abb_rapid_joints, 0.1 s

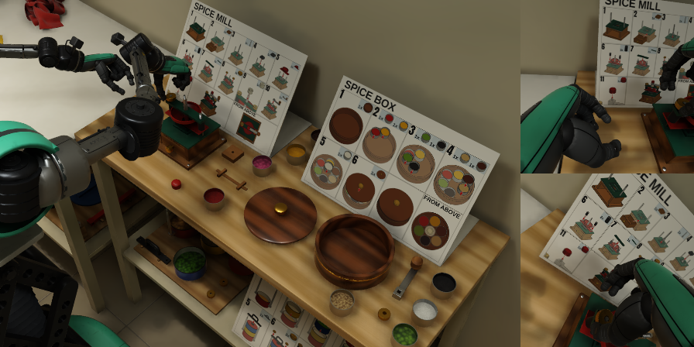R joints 75 1 -87 56 42 -65 65, 608 69 146, 0 0 -100, 100 -1 0, 47, tips 14 14 125, 23 75 125, 6 75 125, -10 40 66, -22 39 60. L joints 43 61 -64 96 58 -22 67, 550 198 127, 16 -66 -73, -98 -22 -2, 15, tips 15 -26 124, 15 -69 125, 7 -43 74, -10 -41 66, -21 -39 59. Torso joints 414. Base. Camera -250 -994 1231, 52 45 -72, 66 -75 0
T_ROB_R: MoveAbsJ [75.0,1.0,-86.5,56.0,42.4,-65.2,64.9], vmax, fine, tool0;
T_ROB_R: g_MoveTo 46.5;
T_ROB_R: Set_thumb [14.0,13.7,124.5];
T_ROB_R: Set_index [23.5,75.3,125.2];
T_ROB_R: Set_middle [6.0,75.1,124.8];
T_ROB_R: Set_ring [-10.1,40.0,66.1];
T_ROB_R: Set_little [-21.5,38.8,60.0];
T_ROB_L: MoveAbsJ [43.4,60.9,-64.0,96.1,57.6,-21.9,66.9], vmax, fine, tool0;
T_ROB_L: g_MoveTo 15.4;
T_ROB_L: Set_thumb [14.9,-25.6,124.2];
T_ROB_L: Set_index [15.0,-68.7,125.1];
T_ROB_L: Set_middle [6.7,-43.4,74.3];
T_ROB_L: Set_ring [-9.9,-40.6,65.9];
T_ROB_L: Set_little [-21.5,-39.5,59.3];
Set_torso [413.7];
Set_base [0.0,0.0,0.0];

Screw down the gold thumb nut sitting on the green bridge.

T_ROB_R: MoveAbsJ [75.2,-2.1,-85.9,49.8,43.1,-63.2,62.1], vmax, fine, tool0;
T_ROB_R: g_MoveTo 32.4;
T_ROB_R: Set_thumb [14.9,18.7,124.5];
T_ROB_R: Set_index [23.4,75.9,125.1];
T_ROB_R: Set_middle [6.0,74.9,124.8];
T_ROB_R: Set_ring [-10.2,40.2,65.3];
T_ROB_R: Set_little [-21.3,38.8,60.1];
T_ROB_L: MoveAbsJ [43.4,60.8,-64.0,96.0,57.8,-21.9,66.7], vmax, fine, tool0;
T_ROB_L: g_MoveTo 15.0;
T_ROB_L: Set_thumb [15.0,-25.2,124.2];
T_ROB_L: Set_index [14.8,-68.4,125.0];
T_ROB_L: Set_middle [6.6,-43.1,74.0];
T_ROB_L: Set_ring [-9.9,-40.5,65.4];
T_ROB_L: Set_little [-21.3,-39.5,59.3];
Set_base [0.0,-0.1,0.0];
